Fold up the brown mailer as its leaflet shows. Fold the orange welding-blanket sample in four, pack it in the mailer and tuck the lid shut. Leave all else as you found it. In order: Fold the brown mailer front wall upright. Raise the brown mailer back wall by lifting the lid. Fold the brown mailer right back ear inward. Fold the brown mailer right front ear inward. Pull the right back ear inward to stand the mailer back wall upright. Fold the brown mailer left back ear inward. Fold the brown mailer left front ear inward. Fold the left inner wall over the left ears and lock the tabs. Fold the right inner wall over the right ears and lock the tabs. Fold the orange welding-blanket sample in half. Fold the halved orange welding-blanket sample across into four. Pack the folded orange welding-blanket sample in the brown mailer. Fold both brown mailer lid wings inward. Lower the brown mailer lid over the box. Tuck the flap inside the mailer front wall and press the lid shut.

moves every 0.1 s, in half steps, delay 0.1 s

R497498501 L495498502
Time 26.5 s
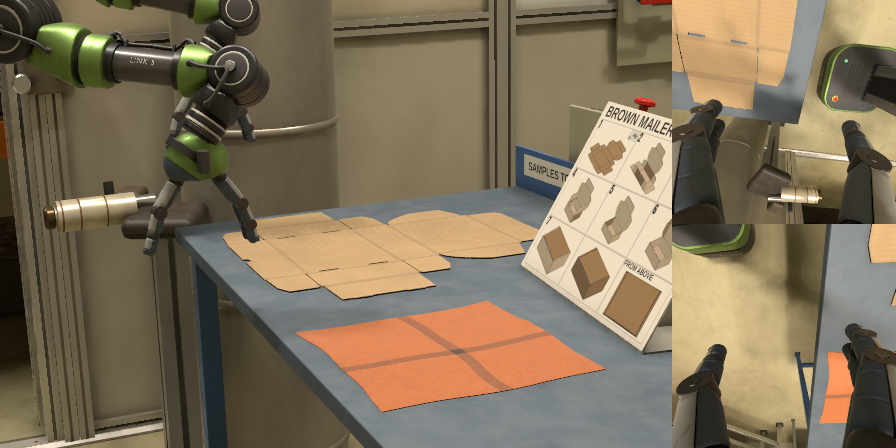C514 R451602633500600500591500541126t500425646i512574647m488574647e384527659 L439588759500600500409500459126t500575645i512426647m488426647e374501768

B502498500
B507493499
B515486499
B523479499
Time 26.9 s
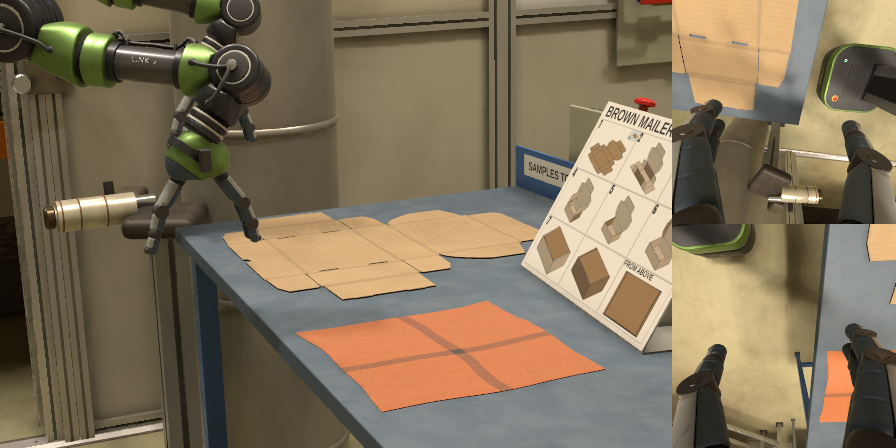C514 R452601632500600500591500541126t500425646i512574647m488574647e386527659 L441587758500600500409500459126t500575645i512426647m488426647e376501767

B531473498
L506502497 B537467497
B542462497
B546459497
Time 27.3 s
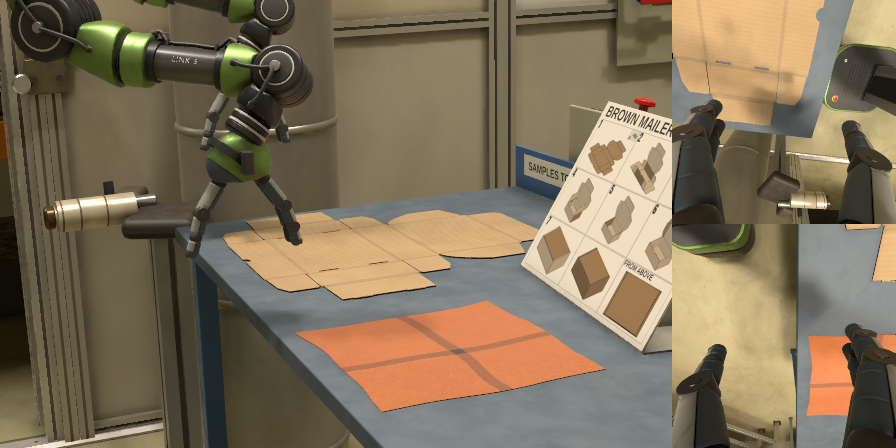C514 R469602625500600500592500540126t500425646i512574647m488574647e401526653 L459587752500600500408500460126t500575645i512426647m488426647e392500762

B550456496
B552454496
L495498502 B552452496
B552452497
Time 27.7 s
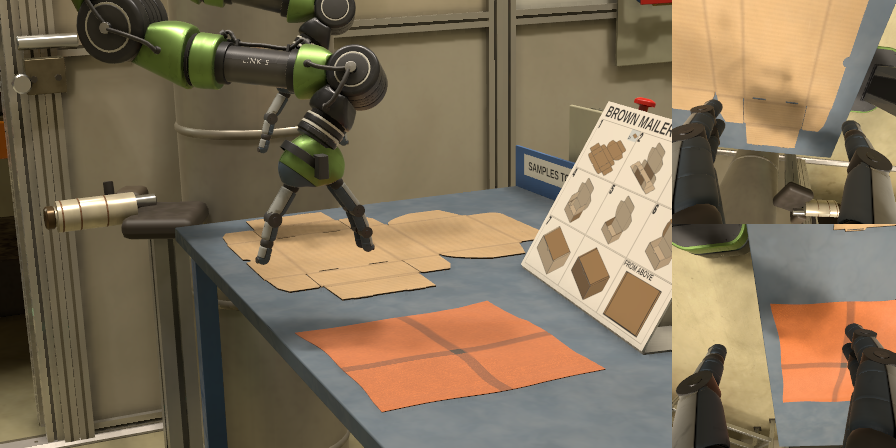C514 R495602615500600500592500539126t500425646i512574647m488574647e426527644 L486587741500600500408500461126t500575645i512426647m488426647e418500752

B551454497
B549456497
B545459496
B541463497
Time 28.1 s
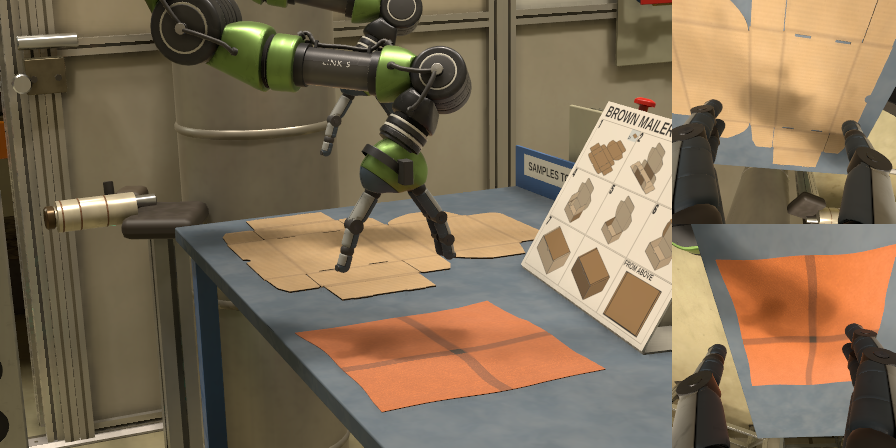C514 R522602604500600500592500538126t500425646i512574647m488574647e453527634 L514588730499600500408500462126t500575645i512426647m488426647e445501742

B535469497
B528475498
B521481498
B514488499
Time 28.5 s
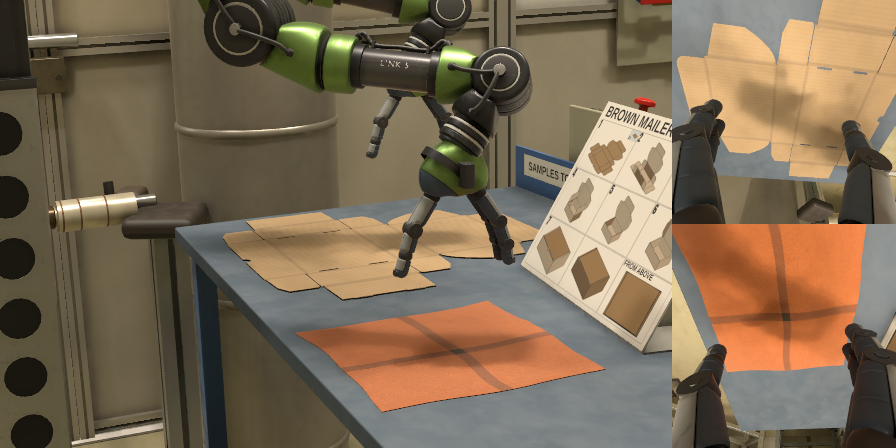C514 R537602597500600500593500538126t500425646i512574647m488574647e471527627 L531588724499600500407500462126t500575645i512426647m488426647e465501735

B507494500
hold
hold
hold
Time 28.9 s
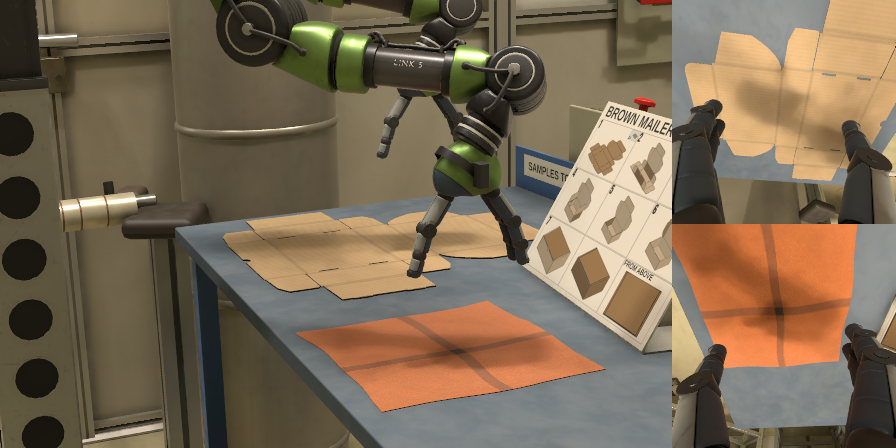C514 R542602596500600500593500538126t500425646i512574647m488574647e476527625 L535588722500600500407500462126t500575645i512426647m488426647e469502733

hold
hold
hold
hold
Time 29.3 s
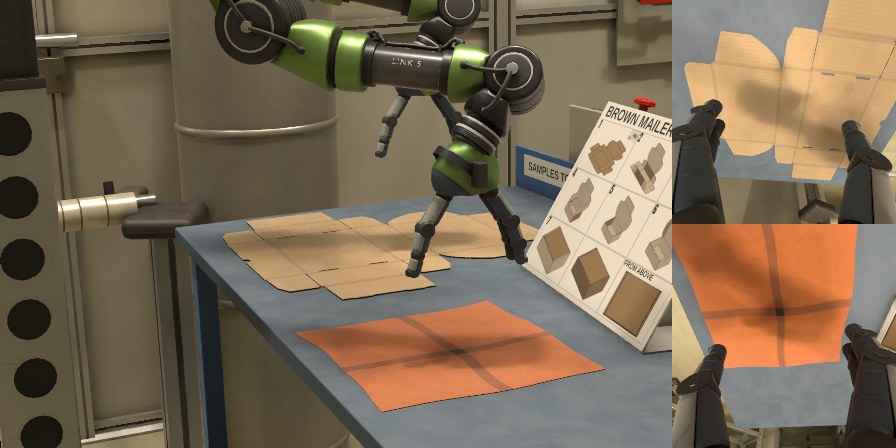C514 R542602596500600500593500538126t500425646i512574647m488574647e476527625 L535587722500600500407500462126t500575645i512426647m488426647e470501733

hold
hold
hold
hold
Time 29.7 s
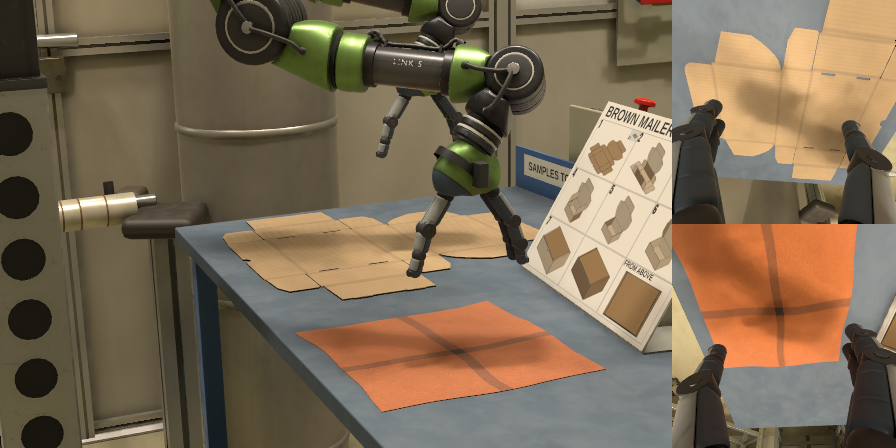C514 R542602596500600500593500538126t500425646i512574647m488574647e476527625 L535588722500600500407500462126t500575645i512426647m488426647e470501733

hold
hold
hold
hold
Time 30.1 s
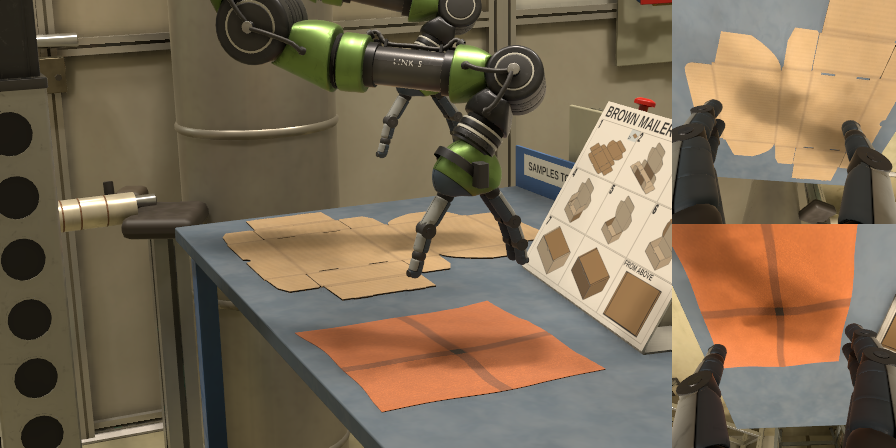C514 R542602596500600500593500538126t500425646i512574647m488574647e476527625 L535588722500600500407500462126t500575645i512426647m488426647e470501733

hold
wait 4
R496494511501494498500t500503500i500497500m500497500 L494500503502502496500t500497500i500504500m500504500
R491490525504486497500t500512500i500489500m500489500 L491502504501504494500t500495500i500505500m500505500
R485486540504476497500i500488500m500488500 L487504507502506488500t500495500i500505500m500505500
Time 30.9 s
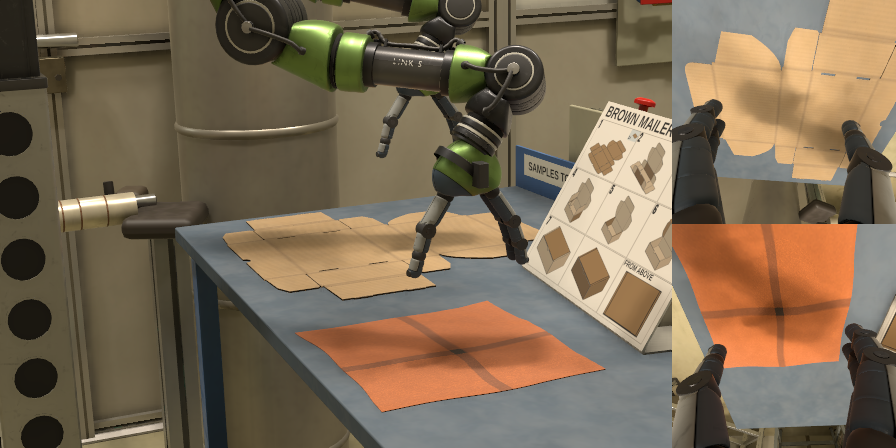C514 R542602596500600500592500538126t500426646i512573647m488573647e476527625 L535588722500600500407500463126t500575646i512427647m488427647e470501733

R481484551505468496500t500511499i500489499m500489499 L486506508503506486500t500495500i500504500m500504500
R482482558505464496500t500510499i500490499m500490499 L486508508504508484500t500495500i500505500m500505500
R482482558507462495500t500511500i500489500m500489500 L488508509504508484500t500495500
R484482558507464495500t500512500i500488500m500488500 L488508509505508482500t500496500i500504500m500504500
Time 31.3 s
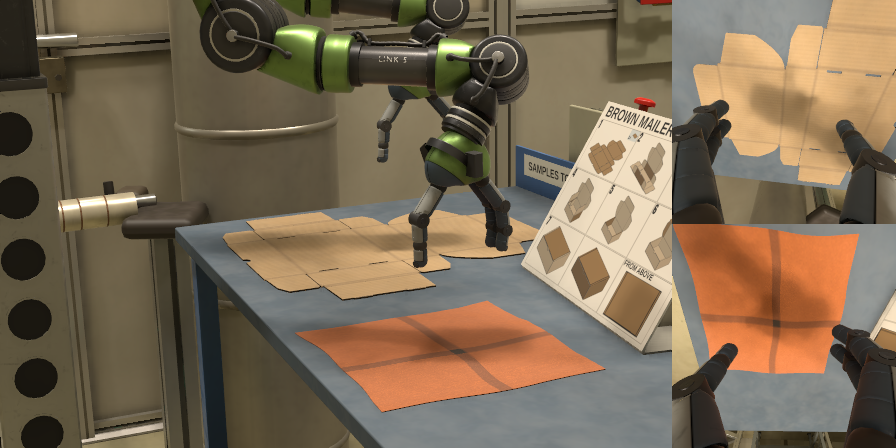C514 R539599604502600503584497553101t500440645i512558647m488558647e469530629 L533589723508600502406508466117t500568646i512434647m488434647e462509733

R484482558507464495500t500513498i500487498m500487498 L488508509505508482500t500496500i500504500m500504500
R483482559506464497500t500512494i500488494m500488494 L488508509505508482500t500496500i500504500m500504500
R483482559506462497500t500513488i500487488m500487488 L488508509505508482500t500496500i500504500m500504500
R482482558507462495500t500513486i500487486m500487486 L488508509505508482500t500496500i500504500m500504500
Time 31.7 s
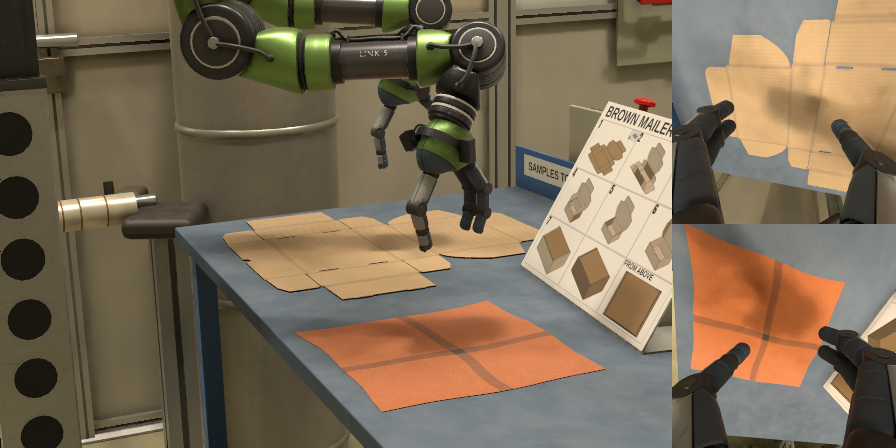C514 R537596614503600508570492571071t500455643i512543644m488543644e462532632 L532591725518598504406519471106t500562646i512439647m488439647e453516733

R482482558507464495500t500512490i500489490m500489490 L488508509504510484500t500496500i500504500m500504500
R482482558507464495500t500511495i500490495m500490495 L488508509504510484500t500496500i500504500m500504500
R483482559507464495500t500500499i500501500m500501500 L486508508504510484500t500496500i500504500m500504500
R483482559507464495500t500509496i500493498m500493498 L484506509505508482500t500496500i500504500m500504500
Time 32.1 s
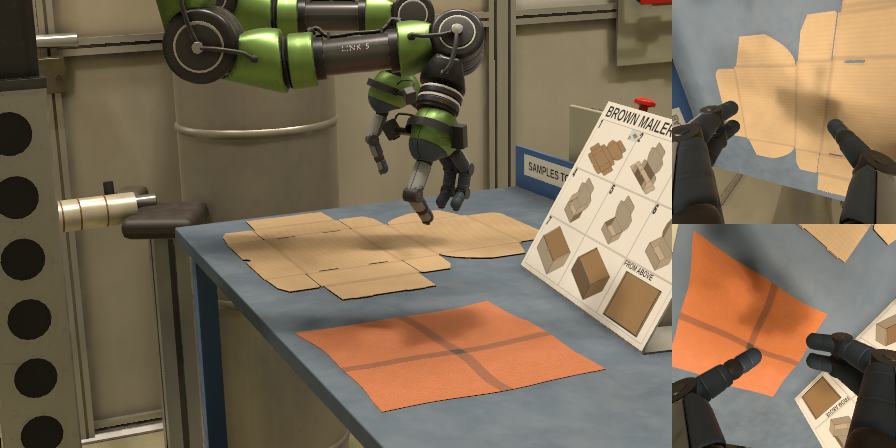C514 R534594624503599513553488584041t500470630i512529631m488529631e455534635 L531592726528596506407529477097t500558646i512443647m488443647e446522734

R483482559507464495500t500503499i500498499m500498499 L481504510505508482500t500496500i500504500m500504500
R483482559507464495500t500510496i500492497m500492497 L475500512504510484500t500496500i500504500m500504500
R482482558507462495500t500501501i500497500m500497500 L471498511501512485500t500496500i500505500m500505500
R482482558506462497500t500504499i500496499m500496499 L465494513501512485500t500496500i500505500m500505500
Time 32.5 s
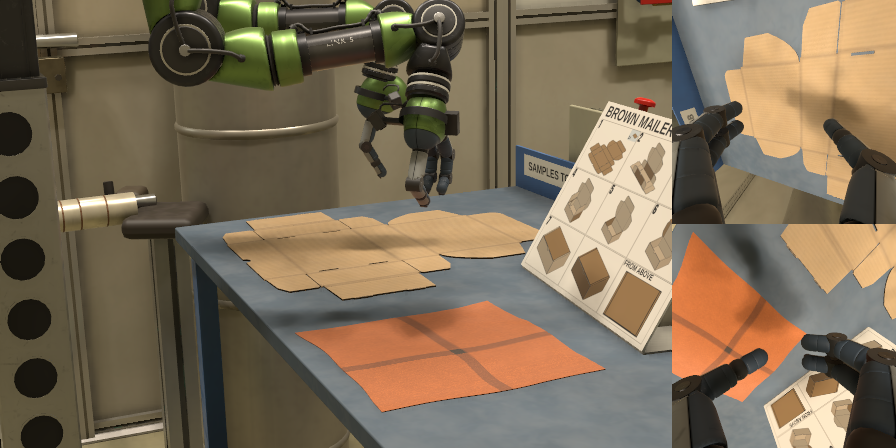C514 R532591635503598517532483593031t500476628i512524630m488524630e449534636 L528593728538592507409539483088t500553646i512448647m488448647e437526734

R483482557506464497500t500498502i500501501m500501501 L462492511501512485500t500496500i500505500m500505500
R486482559507464495500i500501501m500501501 L460492510501512485500t500496500i500505500m500505500
R490482560507464495500i500501501m500501501 L461492513501512485500t500496500i500505500m500505500
R498486565505462496500 L461492513501512485500t500496500i500505500m500505500
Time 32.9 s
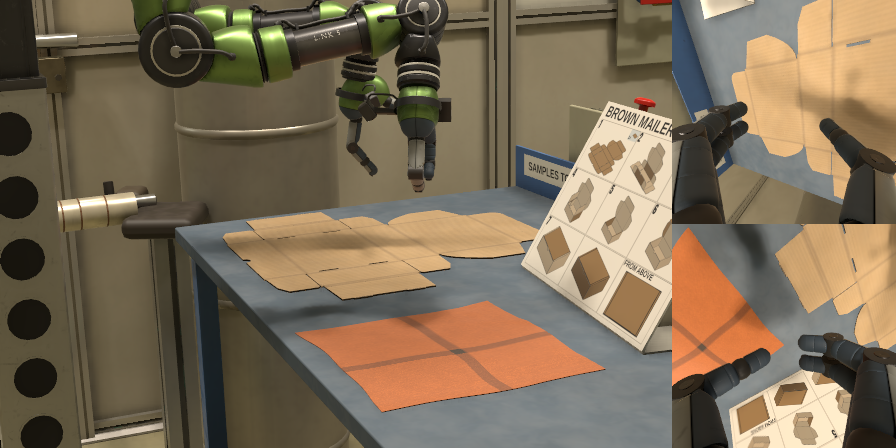C514 R529588644501598521513479597027t500478629i512522630m488522630e445535636 L523592730546589505412546489079t500549646i512452647m488452647e426531735

R511486568501464498500 L461492513500512484500t500496500i500505500m500505500
R521488573501464498500 L461492513500512484500t500495500i500505500m500505500
R528488574498464499500 L461492513501512485500t500495500i500505500m500505500
R529488575498462499500 L462492511501512485500t500495500i500505500m500505500
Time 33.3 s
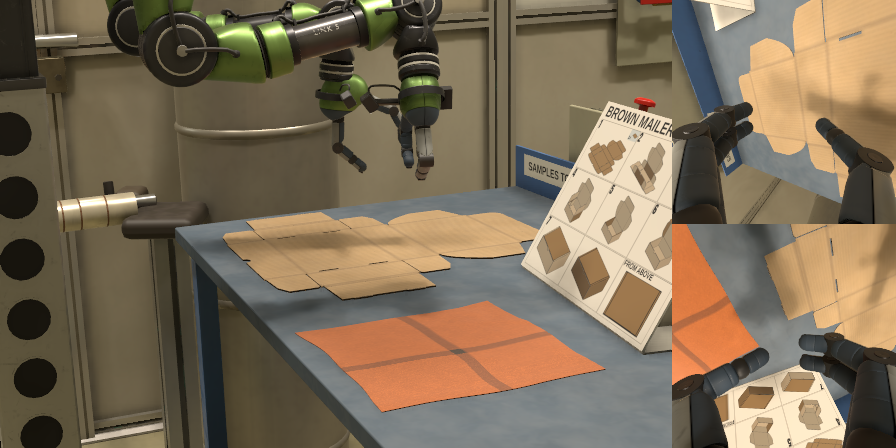C514 R530585657497597523488477597029t500477629i512523631m488523631e447535637 L516590732555584501416555497068t500544646i512459647m488459647e414533736

R529488575498462499500 L460490510501512485500t500495500i500505500m500505500
R529488575499462497500 L458490509501514487500t500495500i500505500m500505500
R529488575499464497500 L456488510501514487500t500495500i500505500m500505500
R528490574496464498500 L456486510500514488500t500495500i500505500m500505500
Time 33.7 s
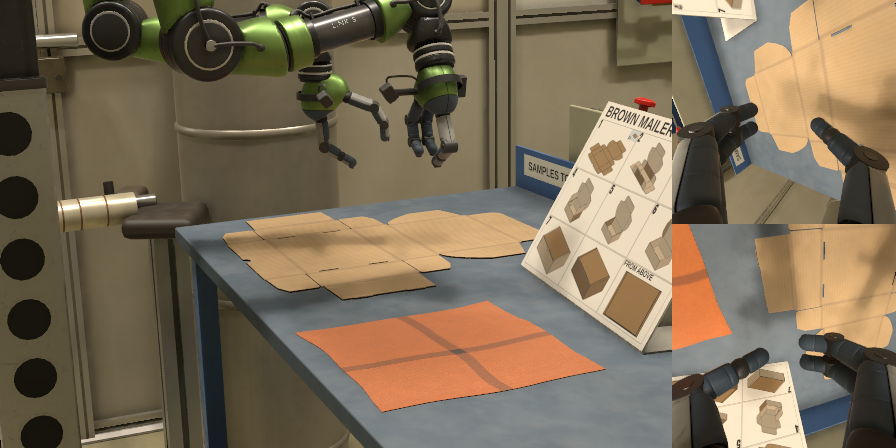C514 R536584670493598520466478591029t500477629i512523631m488523631e454533641 L510589734562578497422562503057t500538646i512464647m488464647e403535737

R529490575496464498500 L455484507499516490500t500495500i500505500m500505500
R529490575498462499500 L453482506498516492500t500495500i500505500m500505500
R531488576499462497500 L451482505498516492500t500495500i500505500m500505500
R529488575499462497500 L451482505499516490500t500494500i500505500m500505500
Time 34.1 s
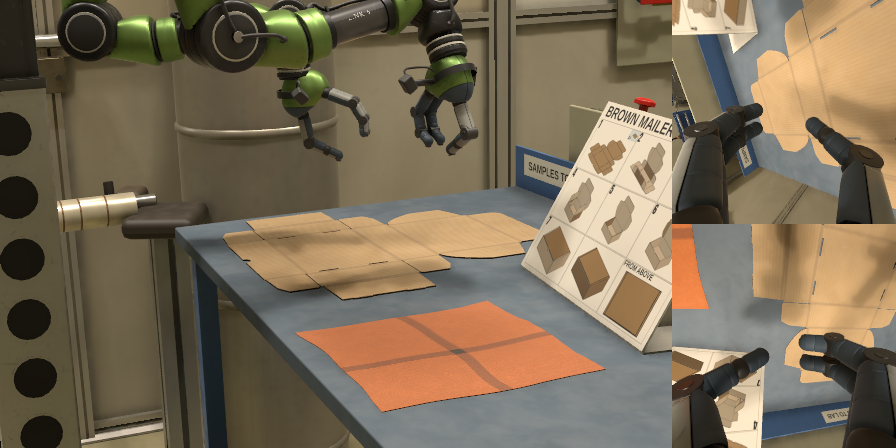C514 R541582683489598516446480582029t500477629i512523631m488523631e462531647 L502586735566574490426567510046t500532646i512469647m488469647e392535737

R529488575499464497500 L451480505499516490500t500494500i500505500m500505500
R533490573498464499500 L451480505498516492500t500494500i500505500m500505500
R538492571498464499500 L451480505498516492500t500494500i500505500m500505500
R548494565498464499500 L451482505498518492500t500494500i500505500m500505500
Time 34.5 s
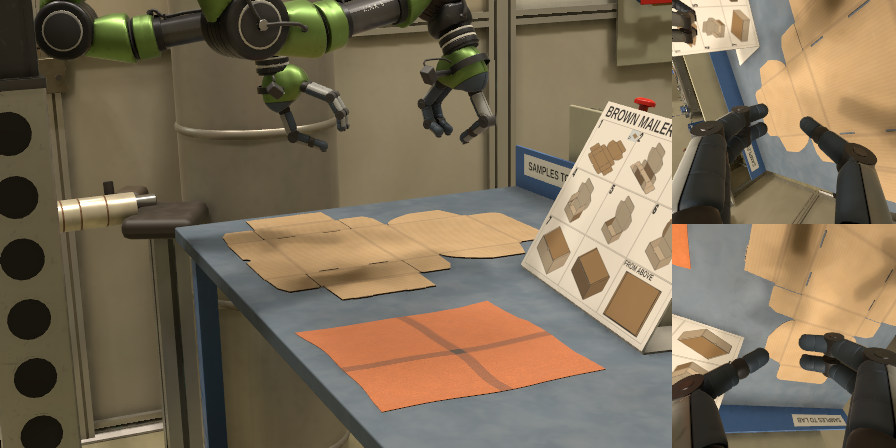C514 R547581697487598513429482568029t500477629i512523631m488523631e469528654 L494583736569571483431571516033t500526646i512475647m488475647e382534736

R556496560501464498500 L451482505498518492500t500494500i500505500m500505500
R563496555501464498500 L451482505498518492500t500494500i500505500m500505500
R566498555501464498500 L454482504498516492500t500494500i500505500m500505500
R566496555501464498500 L461484504499512493500t500494500i500505500m500505500
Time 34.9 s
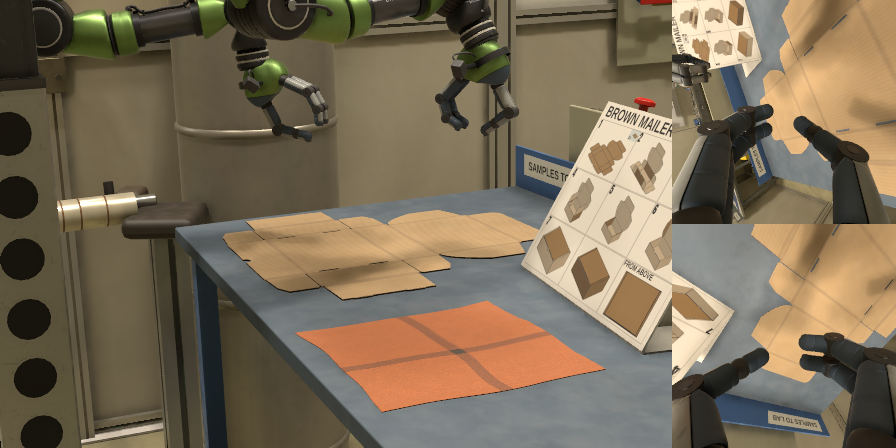C514 R556580708484598509416482551029t500477629i512523631m488523631e479522663 L486580737570567474437574522021t500519646i512481647m488481647e373532733

R566498555501464498500 L471488502500510496500t500494500i500505500m500505500
R566498555501462498500 L482492499500506496500t500494500i500506500m500506500
R565498552501464498500 Lt500494500i500506500m500506500
R554496543501470498500 Lt500494500i500506500m500506500
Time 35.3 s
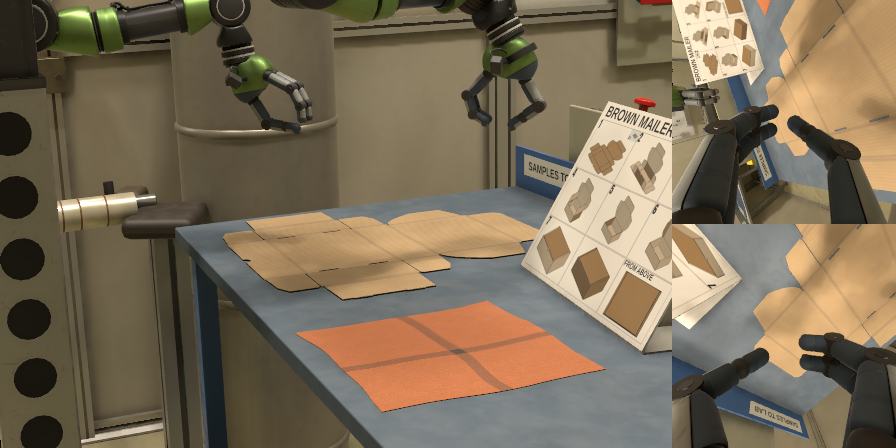C514 R567580716483598505407482533029t500477629i512523631m488523631e491511671 L481578737570565469441576526009t500512646i512486647m488486647e368530730

R540496531501478498500 Li500506500m500506500
R521498516 Li500506500m500506500
R508498507 Lt500495498i500504499m500504499
Lt500489494i500508496m500508496
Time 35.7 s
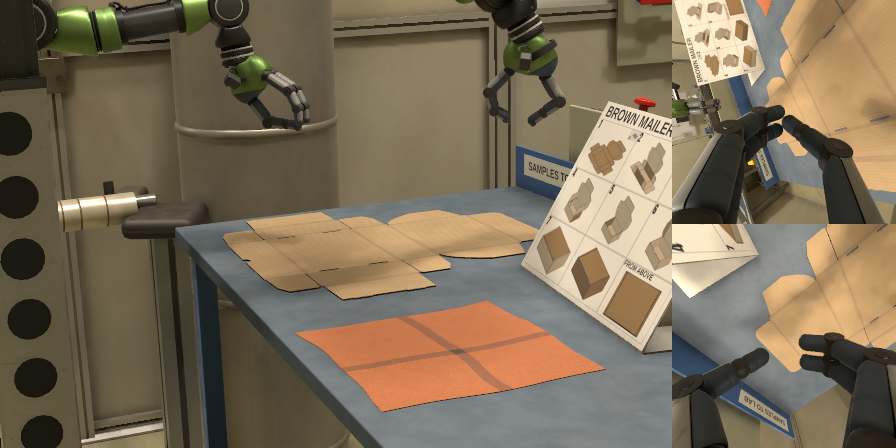C514 R576580724483598502403482516029t500477629i512523631m488523631e500498678 L480577738570564469442577526000t500506646i512493647m488493647e367530730

Lt500487493i500510495m500510495
Lt500482489i500515492m500515492
Lt500486493i500511495m500511495
Lt500493497i500506498m500506498
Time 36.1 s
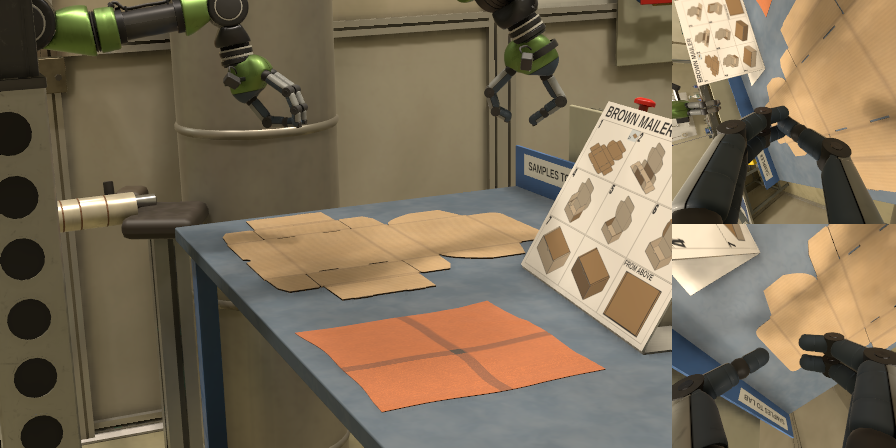C514 R577580725483599503403483516029t500477629i512523631m488523631e501497678 L480577737570564469442577526000t500502643i512496646m488496646e367530730

Lt500501500i500499500m500499500
R496496495 Lt500501500i500499500m500499500
Lt500501500
hold
hold
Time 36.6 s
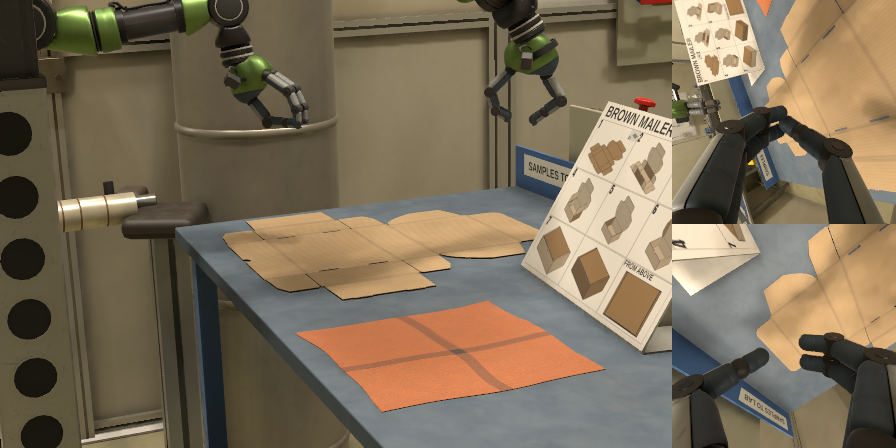C514 R577580724483599503403483516029t500477629i512523631m488523631e500498678 L480577737570564469442577526000t500503644i512495646m488495646e367530730

hold
L498500499t500499500
R496504498e504500502 L498506499i500501500m500501500e504508500
R496514498e504512502 L498516499e504520500
R496530498e504528502 L498530499e504534500
R498544499e505538503 L498544499e504546500
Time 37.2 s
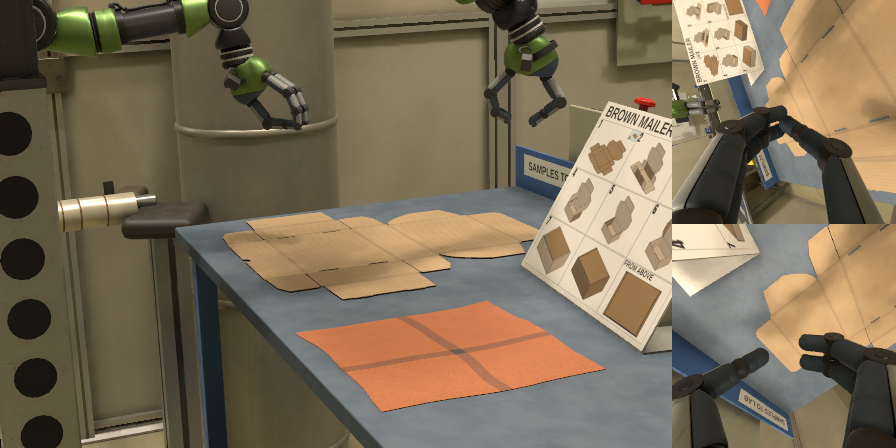C514 R576581724483599503403483516029t500477629i512523631m488523631e500499678 L480579737570564469442577526000t500503644i512495646m488495646e367530730

R498556499e507540504 L498556499i500502499m500502499e504552502
R498560499e509540505 L499562497e504554502
R496558498e507542504 L499560497e504554502
R497550496e504546502 L498552499t500498500e504552502
